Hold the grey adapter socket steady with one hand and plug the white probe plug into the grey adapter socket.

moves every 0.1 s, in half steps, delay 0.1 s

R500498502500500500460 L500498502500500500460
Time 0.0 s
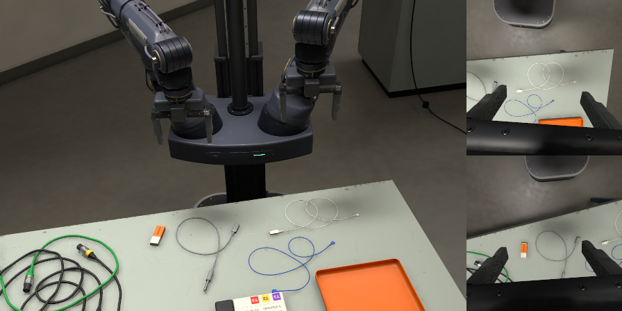C538 R461680506500600500600500498110e421611573 L537670510500600500600500498110e567609582

R506506494500502500460 L496510494500506500460
R516520482502504500460 L490526482498514502460
R528536468504506500460 L484544468496522504500
R536546456506508498460 L478556458494530504460
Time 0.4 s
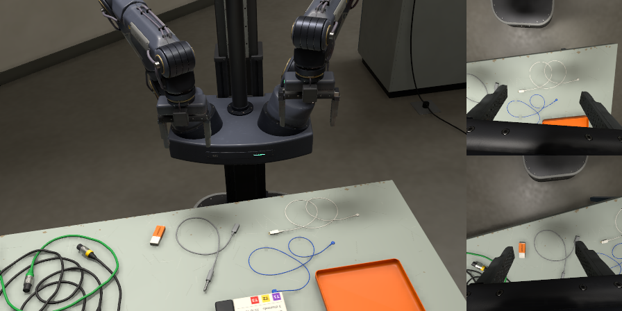C538 R463683503500600501600500496083e422612570 L535674507499600499600501491100e567609580

R540550454506508498460 L474564454494536504460
R540552454506508498464 L474566454492538506460
R538550458506508498500 L476564458492538506465
R536548462506510498500 L476560462492536506500
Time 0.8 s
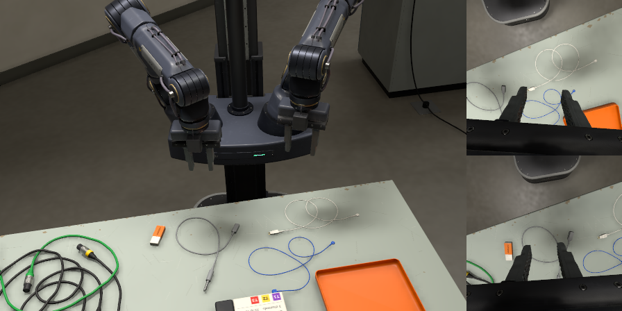C538 R471692494501600506600499491038e429617556 L531686498496600497595503469050e564611571

R532546466506510498500 L476556464494536506500
R530546468506510498500 L478556466494538506500
R528546472506510498500 L480554468492538504500
R526542476506508498500 L482552472492536504500
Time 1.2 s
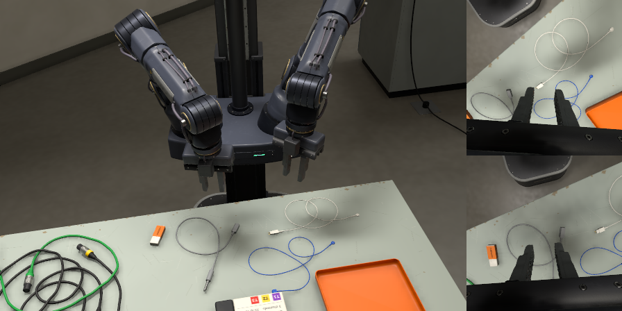C538 R478702486503599511599499484030e436624545 L526699490490599494583505444029e563615561

R524542478506508498500 L482550474494538506500
R522542482506510500500 L482546476494536506500
R518542486506510500500 L484546480492536506500
R518538488506510498500 L484544484492538506500
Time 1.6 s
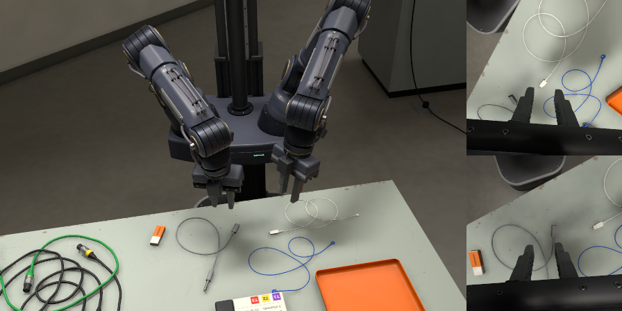C538 R483713481504599516597500476030e441631537 L522711483484599493563505422029e563619552

R514536492506510498500 L486542486494538504500
R512536496506508498500 L486540488494536504500
R510536498508508498500 L488538490494536506500
R508534500508510498500 L488536492494538506500
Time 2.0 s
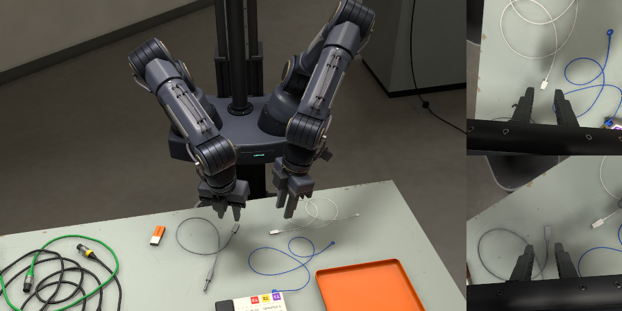C538 R486721479507598521595500470030e444637532 L519720480479598494539503408029e564625546

R506528504506508498500 L490530494494532504500
R502520506504506498500 L492520500494524504500
R500510504 L496508502496514502500
hold
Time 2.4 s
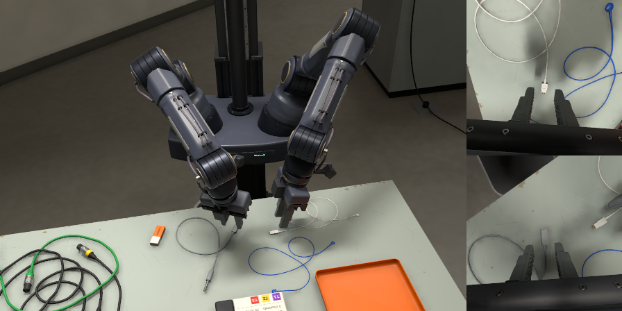C538 R487726479509597525594500465030e445641529 L517725479474597495519500402029e567629541

R500500502 L500500502500500500500
hold
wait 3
R498496504
hold
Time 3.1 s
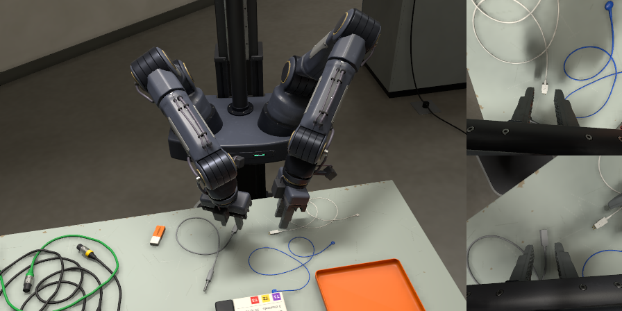C538 R488727479509597524594500465030e445642528 L517726479474597495518500402029e567630541

hold
L498498502
hold
R500502502500500500491 L498502502500500500489
R502518506 L494520500
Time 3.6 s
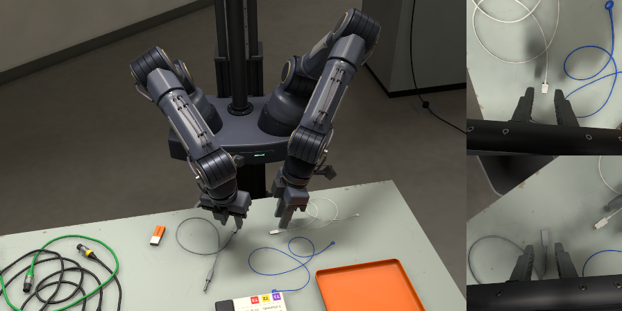C538 R487726480509597524594500465030e445641529 L517726479474597495518500402029e567630541

R504532510 L490536498
R504534510 L490534498
R502524508 L492524500
R500516506 L496514502
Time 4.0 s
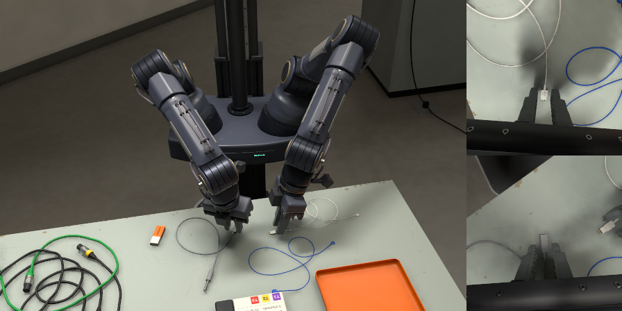C538 R488732481509596525594500465021e445643528 L516732478474597496518500402018e566633538

R500508504 L496508502
hold
hold
R500498502498500500479 L500498502500500500481
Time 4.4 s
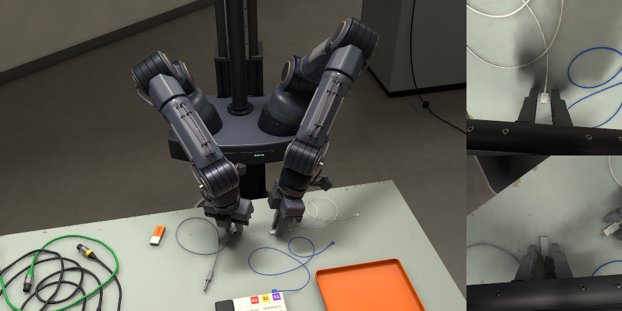C538 R488734481509596525594500465021e445644527 L515734478474597495518500402018e565633536

hold
hold
hold
hold
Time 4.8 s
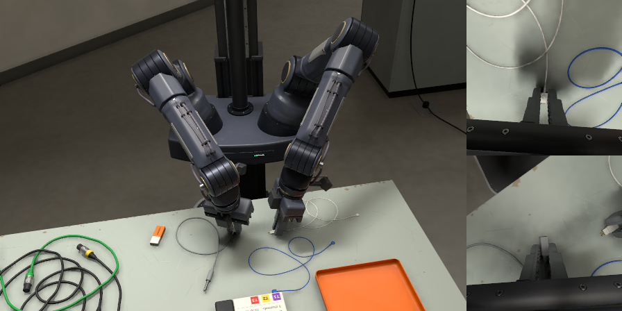C538 R489734481509597524594500465013e445643528 L515734479474597496518500402009e566633536

hold
R498480502500500498500 L500484500
R498460502496500494500 L498466502504498504500
R498442502488500484500 L494450504514494512500
R500434502482498472500 L492444508524492520500
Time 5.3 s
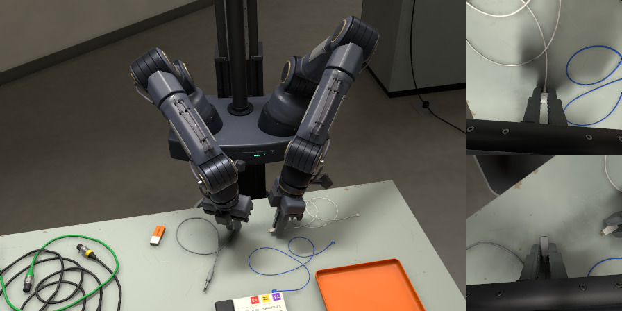C538 R488730481511597523594498465013e444641529 L515731478473596496518501402009e566633537

R498434500480498466500 L490444508526490526500
R498438500478498466500e426468539 L488448512528490526500
R500446502478498466500 L484454514528490526500
R500452502478498466500 L480458514528490526500
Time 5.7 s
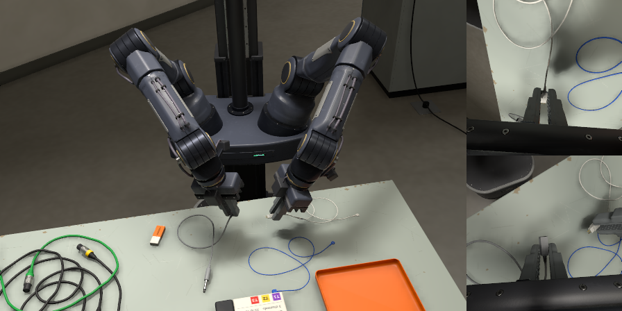C538 R488717481532594509591473468013e431632537 L513719480458590511523522405009e571635538

R500456502478498464500 L480462516528488526500
R498462502478498466500 L480468518528488524500
R498468502478498466500 L476470520528490526500
R500472502478498466500 L476474520528490526500
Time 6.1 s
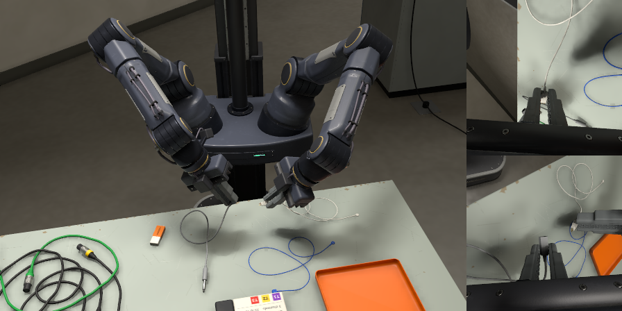C538 R488708481554584495581447476013e417629545 L509712483441577524525545414009e574638536

R500476502480498466500 L476478518528490526500
R500480502478498464500 L476480520528488526500
R500484502478498464500 L474484520528490526500
R498488504478498466500 L476486518528490526500
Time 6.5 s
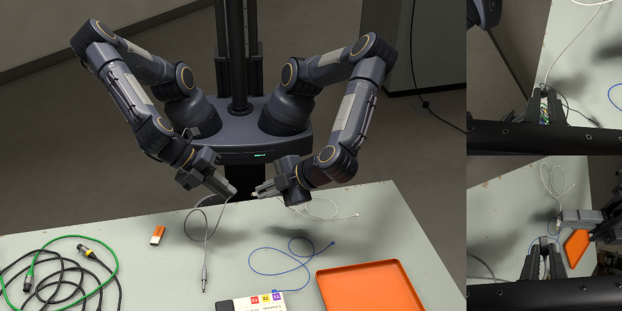C538 R488703481573567484565425487013e404632549 L504707487426559533520566427009e578643534

R498490504478498466500 L478488516528488526500
R500492502478498466500 L478490516528488526500
R500494502478498466500 L478492516528490524500
R500496502478498464500 L480494514528490526500
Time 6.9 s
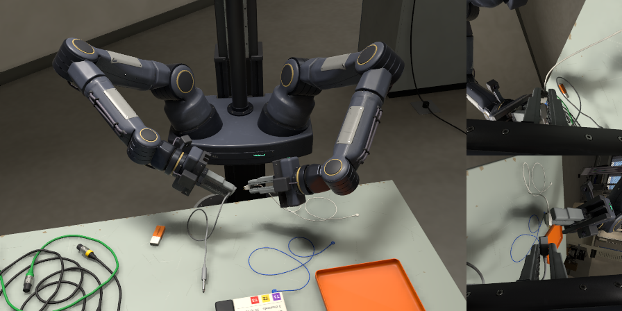C538 R488701482587544476546411501013e389645550 L499704490414537536512582444009e582649532

R500496502478498466500 L482496510526490526500
R500498502478498468500 L486498508528488526500
R500498502482498474500 L488496506528488524500
R500498502488498480500 L490498504528490524500
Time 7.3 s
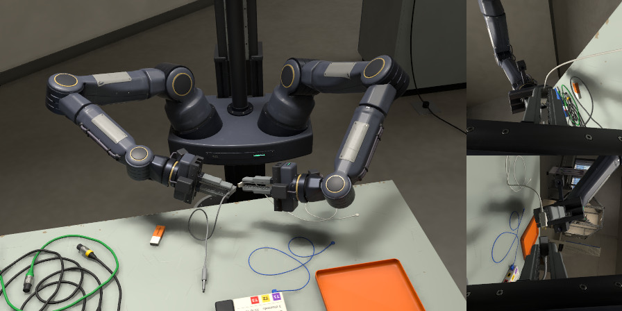C538 R488701481594521473525404514013e377670549 L496704492408516535501591459009e586658530

R500498502494500490500 L494498502522492520500
R502500502498500496500 L498498500514494514500
L500498500506496508500
R500498502 L500500502
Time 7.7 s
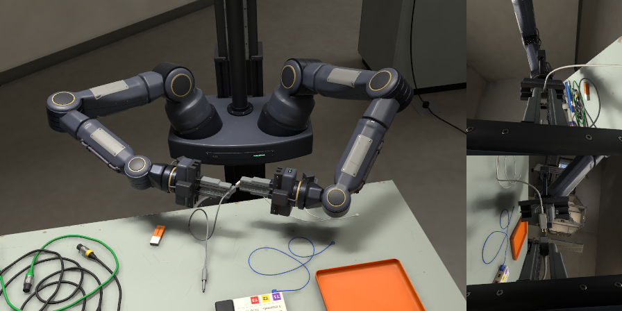C538 R488701481596507472514403522013e374681549 L494703492404496529488596476009e589665529

hold
hold
L498498498502502498500
L496498494
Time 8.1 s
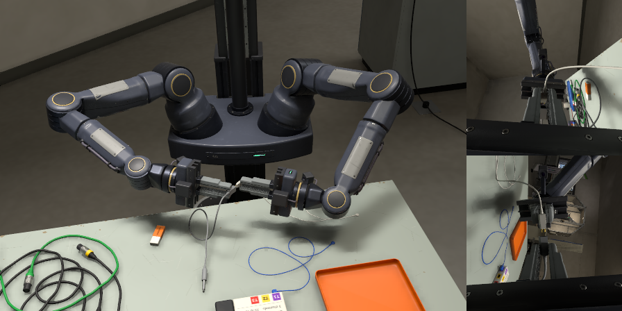C538 R488701481596507472513403522013e374681549 L494704492404493528486597478009e589666529

L494496492
L496496494
hold
L498498498
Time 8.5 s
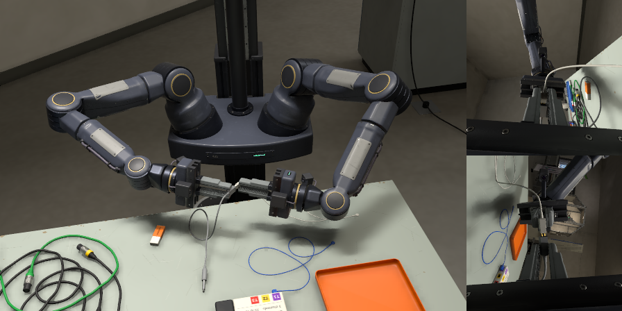C538 R488701481596507472513403522013e374681549 L493703490405494529487597479009e588666528

hold
hold
hold
L498498500502496500500
L496498498
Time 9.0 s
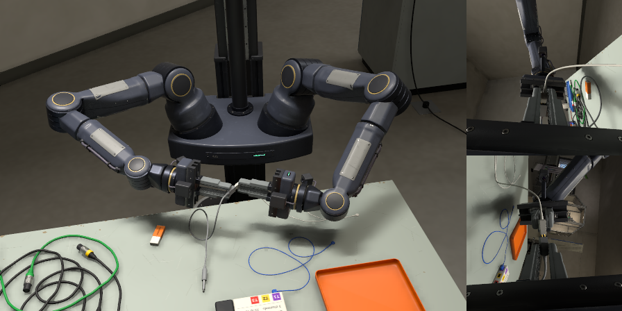C538 R488701481596507472514403522013e374681549 L493703490405493529487597479009e588666528

L496498496500496500500
L496498498
L498496498
L498496498
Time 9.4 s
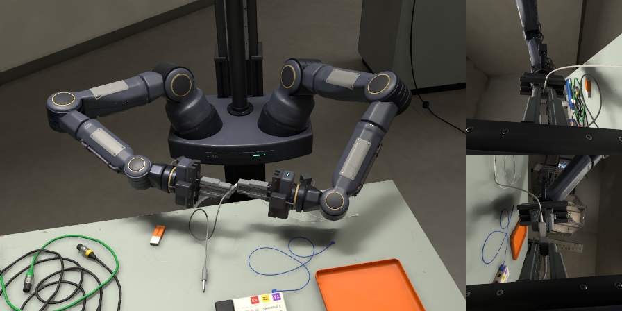C538 R488701481596507472514403522013e374681549 L492703489404493527487597479009e588666528

hold
hold
L496498496
L496496494
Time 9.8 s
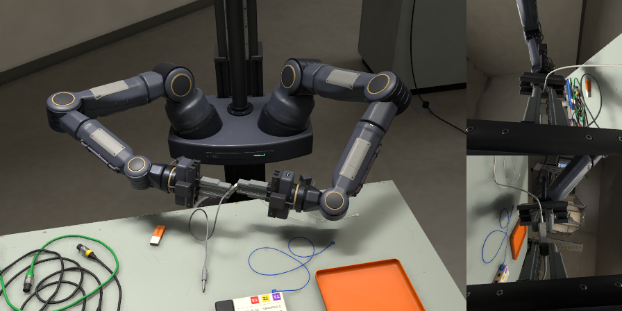C538 R487700481596507472513403522013e374681549 L492703489404493527487597479009e587666528

L494496492
L494494492
L494494492
L494494490
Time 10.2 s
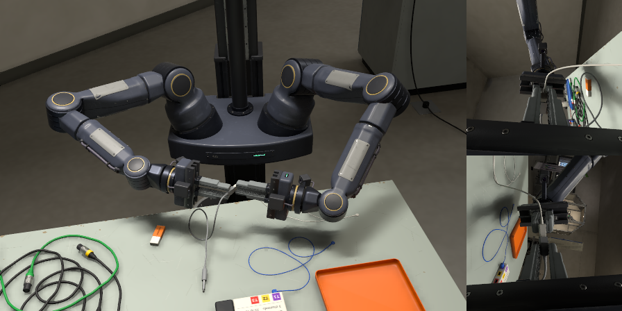C538 R487700481595507471514403522013e374681550 L491703488404494528488597479009e586667527

L494494490
L494496492
hold
L496494494
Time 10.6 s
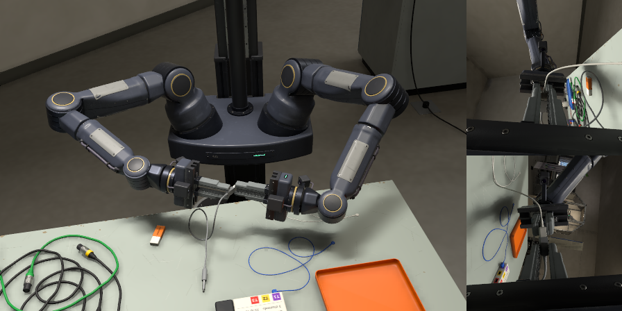C538 R487700480595507471514403521013e374681550 L491702487404494528487597479009e586667526

hold
hold
L500498500
L502498504
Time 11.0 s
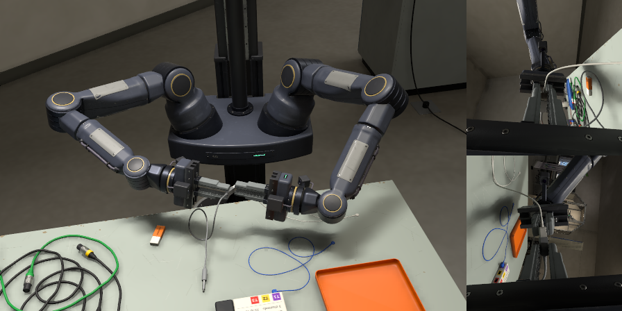C538 R487700480595507471514403521013e374681550 L491702487404494528487597479009e585667526

L504500508
L504500508
L502500506
L502500504
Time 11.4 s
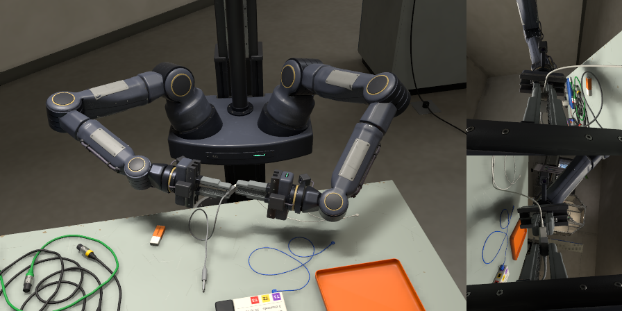C538 R488701481596507472514403522013e374681549 L491703488404493527487597479009e587667527

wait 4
L500500504
hold
hold
hold
L500500502500500500515
hold
hold
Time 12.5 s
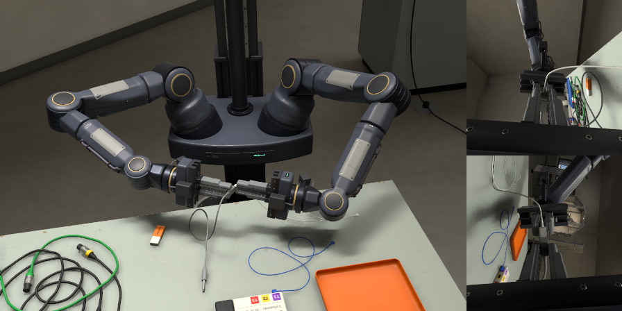C538 R488701482596507473514403522013e374681549 L491703488404493526487597479009e587667528

hold
hold
hold
L506498500500500500506
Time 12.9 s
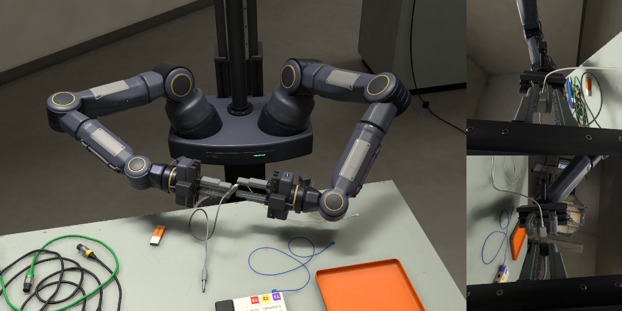C538 R488700481596507472513403522013e374681549 L491703488404493526487597479024e587667527

L516498498
L528500496
L538502492
L534502492
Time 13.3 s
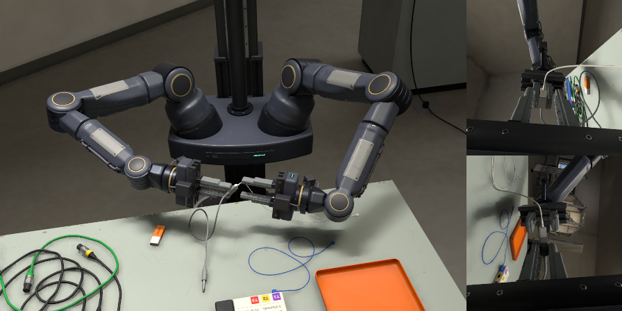C538 R488701481596507473513403522013e374681549 L495703487404493526487597479030e588667528

hold
hold
L500498502
hold
R500498502502500504500 L508490500494502496500
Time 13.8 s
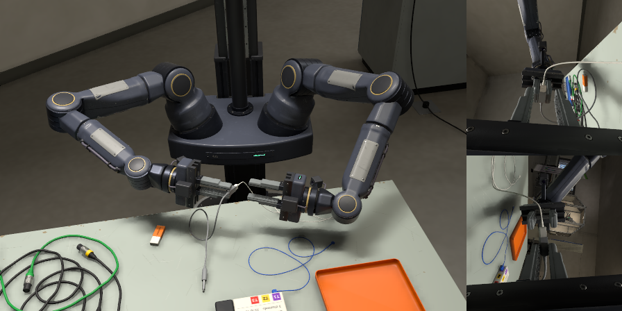C538 R488701482596507473513403522013e374681549 L499704486404493526487597479030e590667529

R500500502506500510500 L520476496486506486500
R502500502510502518500 L528466494478510480500
R502500502516502526500 L532464494476510480500
R502498502520504532500 L532464494476510480500
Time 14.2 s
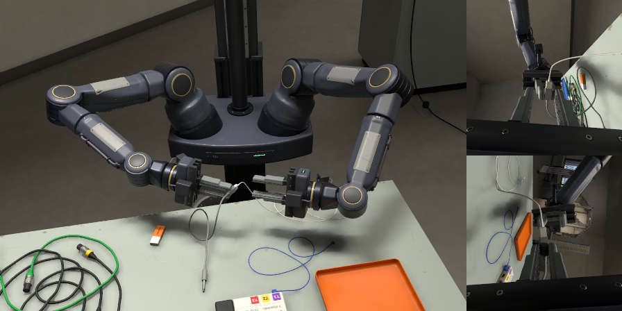C538 R488701481595513473518403519013e376673549 L501700485404501529493596473030e588661530

R500498502522504534500 L532464494478510478500
R500502502522504534500 L528468494480508480500
R500504502522504534500 L520474496484506486500
R500506502522504534500 L512484498490504492500
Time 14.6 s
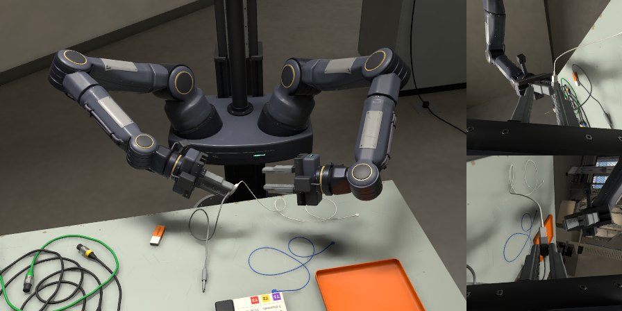C538 R488701482588540475542409502013e387648550 L509693483409523534506590456030e586652533

R500506502522504534500
R500510500522504534500
R498512500522504534500
R498516502522504534500
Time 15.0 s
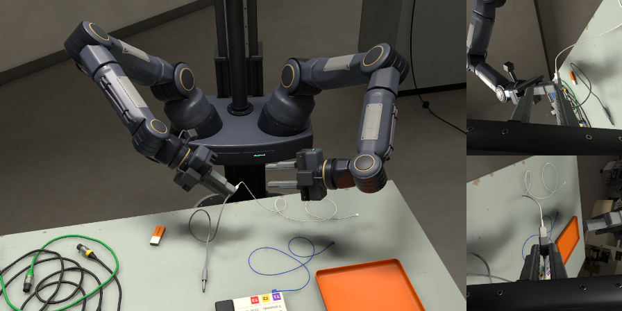C538 R488703481574564481563423487013e403632551 L510691483410528535508587452030e585650534

R500520502522504534500 L500498502
R500526502522502534500
R500530502522502534500
R500536502522504534500
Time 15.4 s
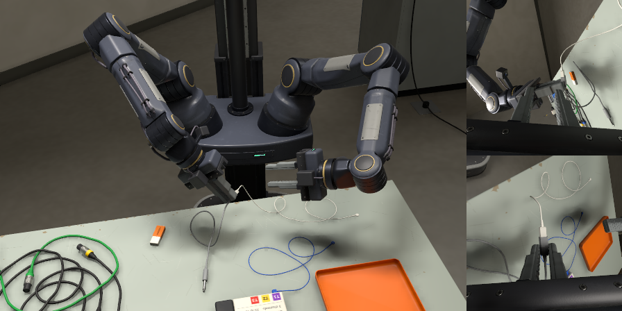C538 R488707481556582492579444474013e417627547 L511691483410527535508587452030e585650534

R500540502522504534500
R500544502522504532500
R500550502520504532500
R498558502520502534500e560540453
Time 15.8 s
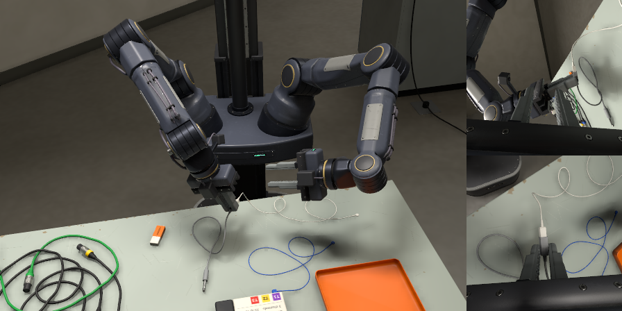C538 R488716481534594505588469465013e430629540 L511691483410527535508587452030e585650534

R498564502522502534500
R498562502518504528500
R500552502510502516500
R500534502504500506500
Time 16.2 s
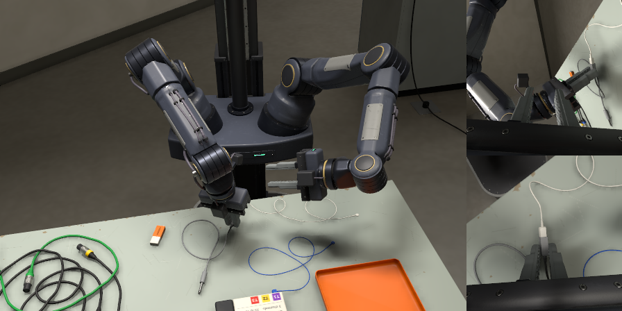C538 R488729481512597519592496460013e443638531 L511691483410527535508587452030e585650534

R498518502
R498506502
R498502502
hold
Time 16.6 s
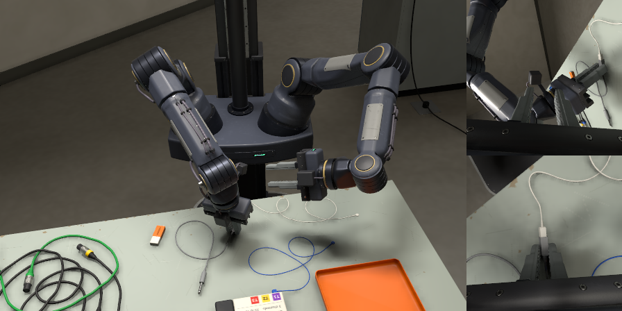C538 R488734481510597521592500460013e445641529 L511691483410527535508587452030e585650534

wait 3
L496498502
hold
hold
L498498502
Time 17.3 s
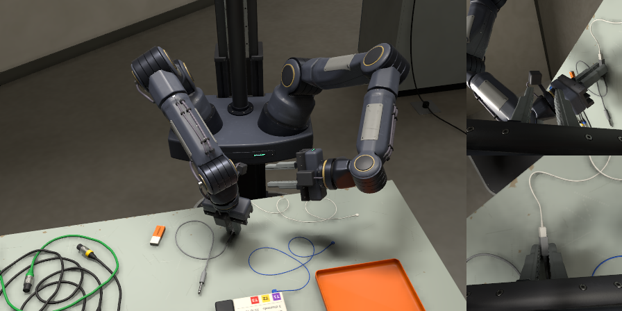C538 R488734481510597521592500460013e445641529 L510691483410527535508587452030e585650534

hold
R498500502498500500512
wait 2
R500500502500500500500
R500494500500500500506
